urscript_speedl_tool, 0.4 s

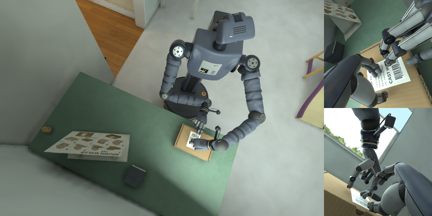R 310 1075 150, -36 47 -81, -19 -89 -43, 45, tips 15 15 125, 24 75 126, 7 75 126, -10 41 66, -21 39 60. L 303 1103 74, 7 100 -2, 99 -7 -15, 41, tips 15 -19 124, 24 -77 126, 7 -75 125, -10 -40 66, -21 -39 59. Base. Camera 1981, 5 96 28, 100 -5 0

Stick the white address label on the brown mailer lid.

speedl(in_tool([-0.001, -0.002, -0.006, 0.00, 0.00, 0.00]), a=5) # right
rq_move(143) # right
set_thumb([0.000, 0.000, 0.000]) # right
set_index([0.000, 0.000, 0.000]) # right
set_middle([0.000, 0.000, 0.000]) # right
set_ring([0.000, 0.000, 0.000]) # right
set_little([0.000, 0.000, 0.000]) # right
speedl(in_tool([0.000, 0.000, 0.000, 0.00, 0.00, 0.00]), a=5) # left
rq_move(141) # left
set_thumb([0.000, 0.000, 0.000]) # left
set_index([0.000, 0.008, -0.001]) # left
set_middle([-0.003, 0.002, 0.001]) # left
set_ring([0.000, 0.000, 0.000]) # left
set_little([0.000, 0.000, 0.000]) # left
set_base([0.000, 0.000, 0.000])
